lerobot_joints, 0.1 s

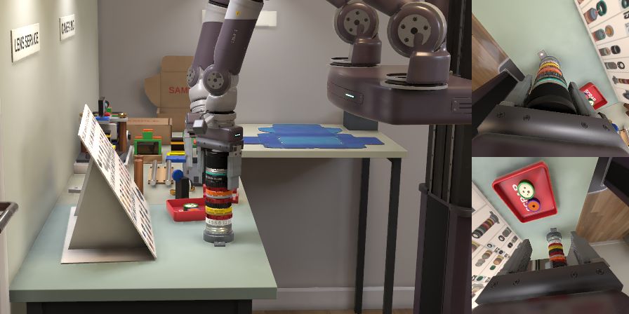R joints 14 42 39 85 55 35 -156, 417 -172 134, -1 49 -87, -100 0 0, 77. L joints -28 50 18 94 0 18 -110, 417 -3 134, 0 0 -100, 67 -74 1, 70. Torso joints 870. Base. Camera 672 1644 542, -17 -96 -21, -99 17 2
{"right_j1.pos": 14.3, "right_j2.pos": 41.6, "right_j3.pos": 38.9, "right_j4.pos": 85.4, "right_j5.pos": 54.8, "right_j6.pos": 35.3, "right_j7.pos": -155.6, "right_grip.pos": 82, "left_j1.pos": -28.2, "left_j2.pos": 50.1, "left_j3.pos": 17.6, "left_j4.pos": 93.6, "left_j5.pos": 0.3, "left_j6.pos": 18.2, "left_j7.pos": -109.7, "left_grip.pos": 74, "t1.pos": 869.9, "forward.pos": 0.0, "left.pos": 0.0, "turn_left.pos": 0.0}

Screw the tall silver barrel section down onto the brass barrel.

{"right_j1.pos": 14.3, "right_j2.pos": 41.6, "right_j3.pos": 38.8, "right_j4.pos": 85.4, "right_j5.pos": 54.8, "right_j6.pos": 35.3, "right_j7.pos": -155.6, "right_grip.pos": 82, "left_j1.pos": -28.3, "left_j2.pos": 50.1, "left_j3.pos": 17.5, "left_j4.pos": 93.5, "left_j5.pos": 0.2, "left_j6.pos": 18.4, "left_j7.pos": -109.5, "left_grip.pos": 32, "t1.pos": 869.9, "forward.pos": 0.1, "left.pos": -0.1, "turn_left.pos": 0.0}
